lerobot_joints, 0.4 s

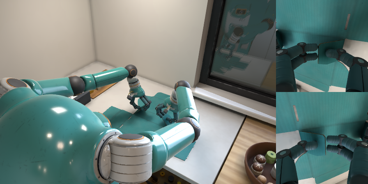R joints 72 24 -43 49 73 -81 -60, 597 -74 40, -1 33 -94, 1 94 33, 17, tips 0 -17 126, 12 17 128, -12 17 128. L joints 72 22 -40 48 69 -83 -61, 596 65 39, -1 -32 -95, 1 95 -32, 16, tips 0 16 126, 12 -17 128, -12 -17 128. Torso joints 475. Base. Camera -271 -451 847, 70 44 -56, 53 -85 1
{"right_j1.pos": 71.9, "right_j2.pos": 24.2, "right_j3.pos": -43.3, "right_j4.pos": 49.5, "right_j5.pos": 72.6, "right_j6.pos": -81.3, "right_j7.pos": -60.1, "right_grip.pos": 14, "right_thumb_x.pos": 0.0, "right_thumb_y.pos": -17.1, "right_thumb_z.pos": 125.9, "right_index_x.pos": 11.5, "right_index_y.pos": 17.1, "right_index_z.pos": 127.7, "right_middle_x.pos": -11.5, "right_middle_y.pos": 17.1, "right_middle_z.pos": 127.7, "left_j1.pos": 71.6, "left_j2.pos": 22.0, "left_j3.pos": -40.3, "left_j4.pos": 48.5, "left_j5.pos": 69.1, "left_j6.pos": -82.6, "left_j7.pos": -61.4, "left_grip.pos": 13, "left_thumb_x.pos": 0.0, "left_thumb_y.pos": 16.5, "left_thumb_z.pos": 125.7, "left_index_x.pos": 11.5, "left_index_y.pos": -16.5, "left_index_z.pos": 127.7, "left_middle_x.pos": -11.5, "left_middle_y.pos": -16.5, "left_middle_z.pos": 127.7, "t1.pos": 474.9, "forward.pos": 0.0, "left.pos": 0.0, "turn_left.pos": 0.0}

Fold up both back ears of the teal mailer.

{"right_j1.pos": 70.5, "right_j2.pos": 22.2, "right_j3.pos": -42.5, "right_j4.pos": 45.5, "right_j5.pos": 73.1, "right_j6.pos": -77.9, "right_j7.pos": -63.7, "right_grip.pos": 11, "right_thumb_x.pos": 0.0, "right_thumb_y.pos": -16.3, "right_thumb_z.pos": 127.9, "right_index_x.pos": 11.5, "right_index_y.pos": 14.7, "right_index_z.pos": 129.4, "right_middle_x.pos": -11.5, "right_middle_y.pos": 14.7, "right_middle_z.pos": 129.4, "left_j1.pos": 70.3, "left_j2.pos": 20.1, "left_j3.pos": -39.5, "left_j4.pos": 44.4, "left_j5.pos": 69.8, "left_j6.pos": -79.2, "left_j7.pos": -65.0, "left_grip.pos": 11, "left_thumb_x.pos": 0.0, "left_thumb_y.pos": 16.8, "left_thumb_z.pos": 127.6, "left_index_x.pos": 11.5, "left_index_y.pos": -14.7, "left_index_z.pos": 129.4, "left_middle_x.pos": -11.5, "left_middle_y.pos": -14.7, "left_middle_z.pos": 129.4, "t1.pos": 474.8, "forward.pos": -0.1, "left.pos": 0.1, "turn_left.pos": 0.0}
